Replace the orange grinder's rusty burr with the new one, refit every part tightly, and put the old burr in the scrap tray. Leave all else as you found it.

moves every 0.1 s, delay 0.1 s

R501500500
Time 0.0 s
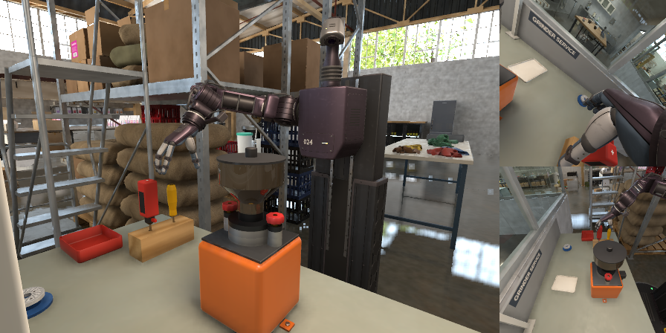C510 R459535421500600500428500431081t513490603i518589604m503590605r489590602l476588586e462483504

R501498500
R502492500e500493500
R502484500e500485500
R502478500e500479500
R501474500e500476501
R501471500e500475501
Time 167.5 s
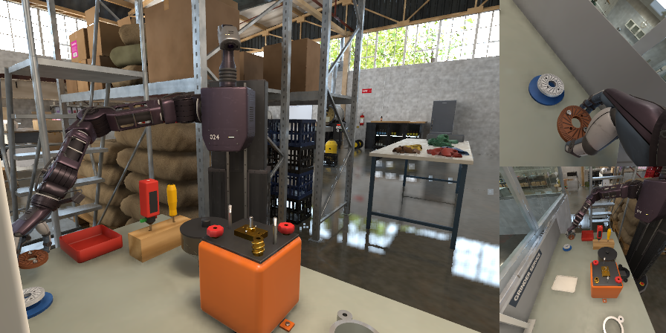C510 R369587403500600500460500408057t513507605i520579607m505576605r492536547l482535543e372507482

R502526500t501517498
R502520500
R501514501e505506493
R501509501e504504494
R501506501
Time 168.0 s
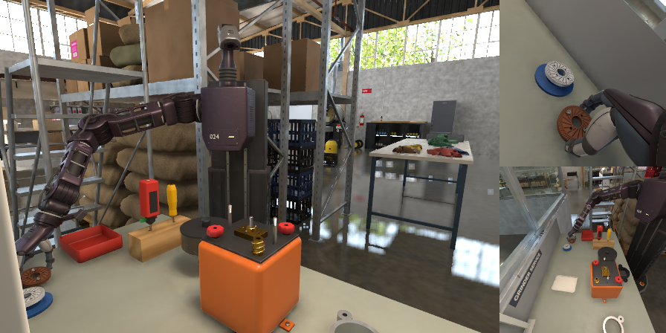C510 R369598403500600500460500408057t513507605i520579607m505576605r492536547l482535543e375513478

R501506501
hold
hold
R501499501
hold
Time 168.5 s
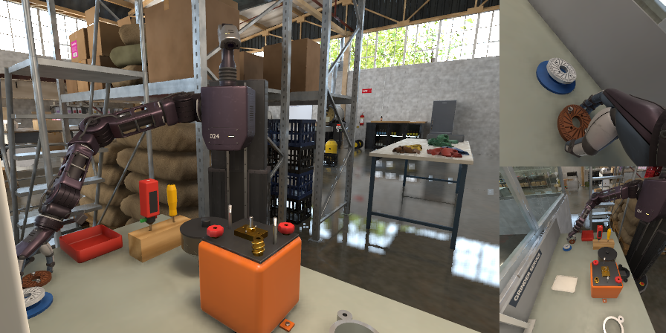C510 R369600403500600500460500408057t513507605i520579607m505576605r492536547l482535543e376514477

R501500501t500513500i500497501m500491499
Rt500504500i500499500m500497500
Rt500499500i500501500m500501500
Rt500497500i500503500m500503500
Rt500495500i500504500m500505500
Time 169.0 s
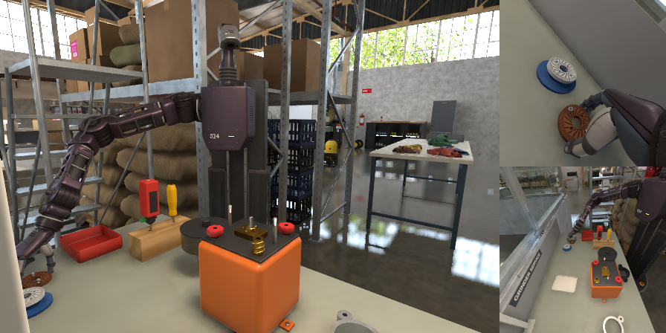C510 R369601403500600500460500408061t513506605i520580607m505577605r492536547l482535543e376515477

Rt500488500i500505499m500507500r500500503l500500502
Rt500491500i500504499m500505500r500499503l500499503
Ri500501499m500502500r500498506l501498505
Ri500498500r500499503l500499503
Rr500500503l500500503
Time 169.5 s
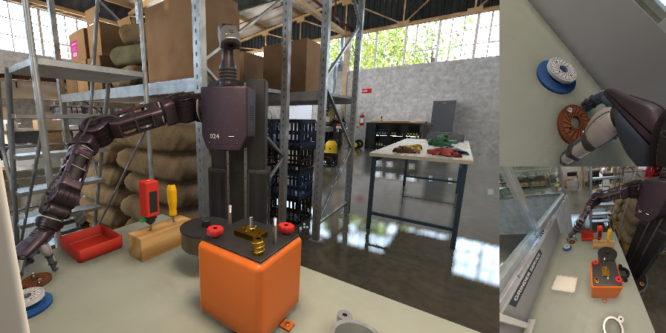C510 R369601403500600500460500408077t513495605i520584606m505584605r492534552l482533547e376514477

Rr500500502l500500502
hold
Rr500500502
R501497500l500500501
R502488500r500500501
R503479498t500504500i500495500m500494500
R506479492t500510500i500489500m500488500
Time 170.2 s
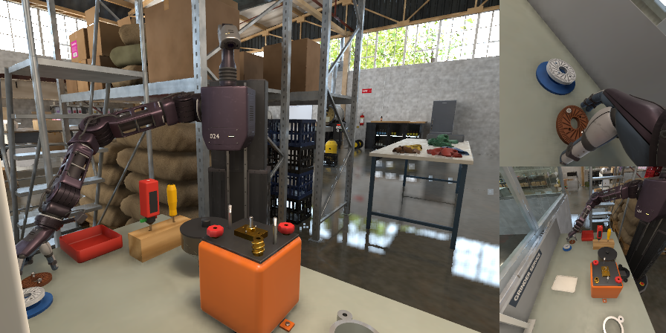C510 R369599403500600500460500408076t513495605i520583606m505584605r492534555l482533550e375513478

R509485488t500510500i500490500m500488500
R507492491501500500500t500509499i500490499m500488500
Rt500509500i500490500m500488500
Rt500510500i500489500m500488500
Rt500510500i500488500m500488500
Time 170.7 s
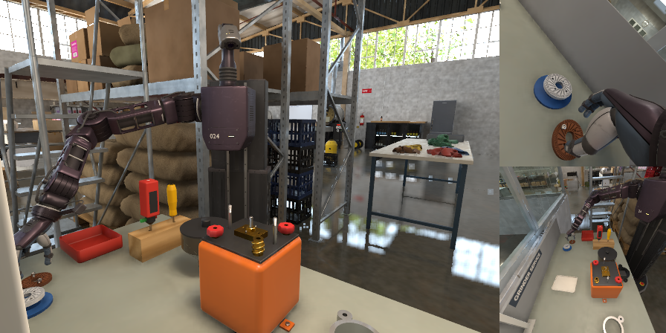C510 R372592399500600500460500408046t513508605i520568605m505566605r492534555l482533550e375510476

Rt500510500i500494500m500495500
Rt500510500i500494500m500495500
Rt500503499i500497499m500497499
Rt501512496i499490498m500492497r500500498l501500499
Rt500505498i500497499m500498499r500499500l501500500
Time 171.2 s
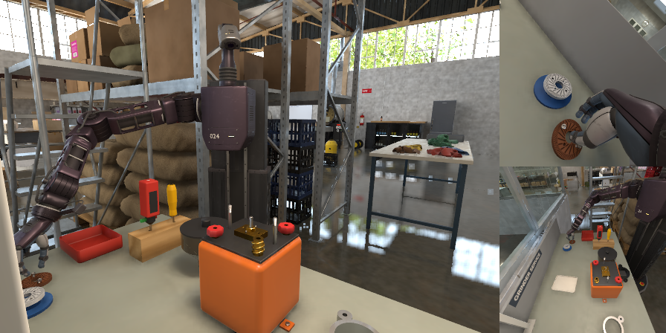C510 R372592399500600500460500408020t513522605i520556605m505555605r492534555l482533550e375510476

Rt501514496i499494498m500495498r500500499l500500499
Rt499496502i500504501m500504502r500500501l500500501
Rt500503500i500498500m500499500r500500499l500500499
Rt499493503i501504502m500504502r500500501l500500501
hold
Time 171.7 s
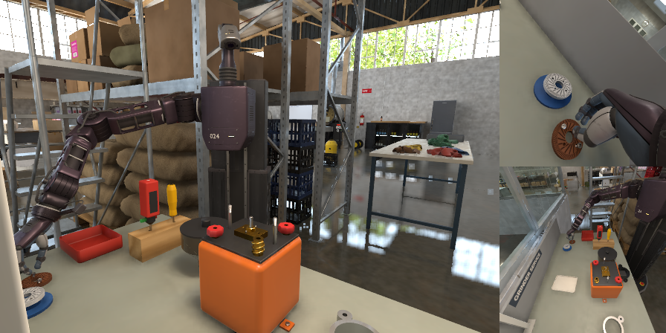C510 R372592399500600500460500408009t513530603i520551604m505551604r492534554l482533549e375510476

hold
Rt500498500i500501500
hold
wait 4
R505507500
R509514500
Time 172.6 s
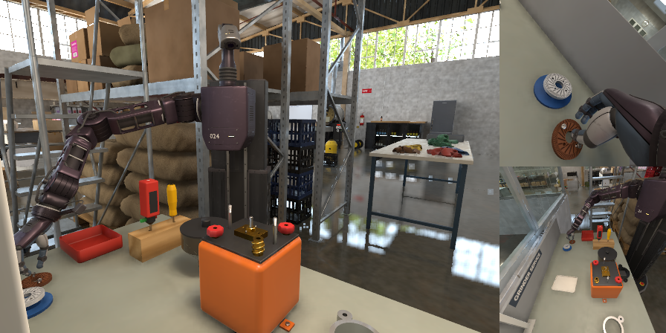C510 R372592399500600500460500409017t512525604i520554605m505554605r492534555l482533550e375510476

R508514500
R504510500
R502508500
R501507501
hold
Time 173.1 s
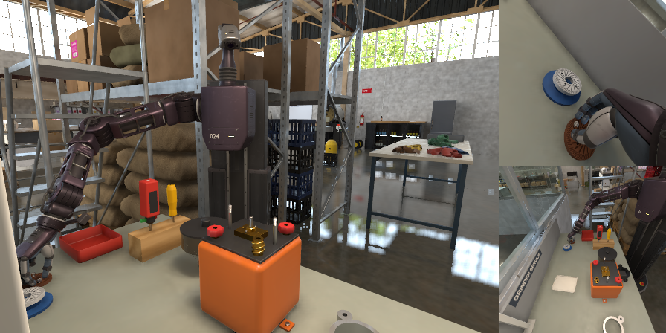C510 R374599399500600500460500409016t512525604i520554605m505554605r492534555l482533550e377514474

R501502501
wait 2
Rt500499500i500501500
hold
R501501501500500500500
R501499501i500500501m500499500
Rt500504500i500496500m500495500
Ri500495500
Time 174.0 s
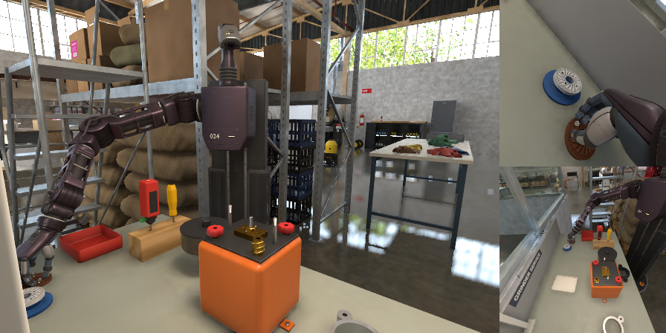C510 R374599399500600500460500408017t512525604i520554605m505554605r492534555l482533550e377515474

Rt500504500i500493500m500495500
R501499500t500504500i500494500m500495500
Rt500504500i500494500m500495500
Rt500504500i500495499m500495500
Rt501502499i499497499m500499499l501500499
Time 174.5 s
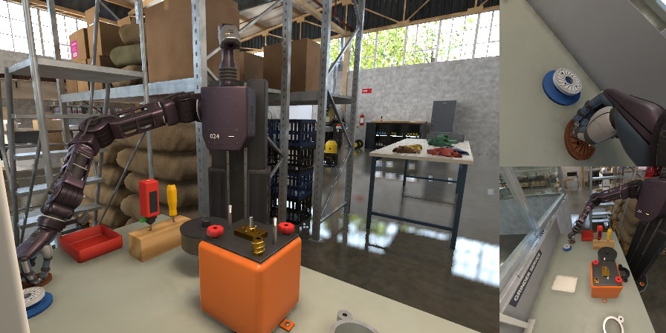C510 R374599399500600500460500409004t512530604i520547606m505546605r492534555l482533550e377515474

Rr500500498
R501498501l500500498
R501496501r500500498
hold
R501497500
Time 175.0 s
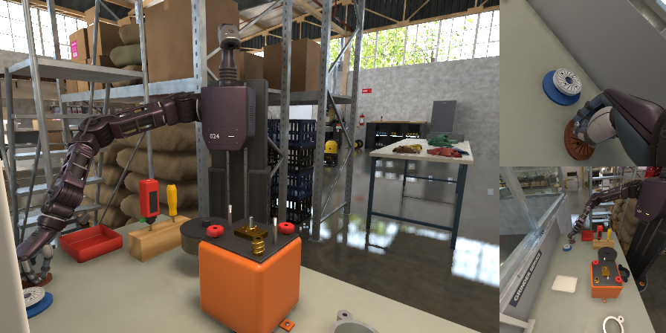C510 R374598399500600500460500408004t512529604i520546606m505545604r492534554l482533548e377514474

hold
hold
hold
hold
R501495501
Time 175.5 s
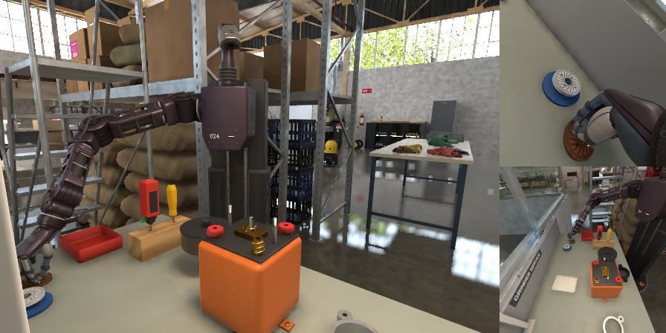C510 R374598399500600500460500408004t512529604i520546606m505545604r492534553l482533548e377514474

R501490500
R502485498
R505483496e498489497
R506482493
R508484490
